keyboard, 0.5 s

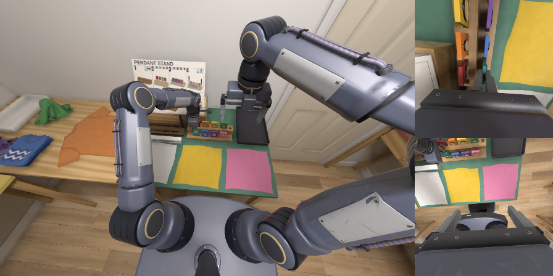R 110 337 316, 0 100 0, 100 0 -9, 110. L -73 661 536, 1 100 0, -9 0 -100, 7. Base. Head 5 55. Camera 759, 0 82 57, 100 0 0

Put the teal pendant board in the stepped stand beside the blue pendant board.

L> a1 f10 x2
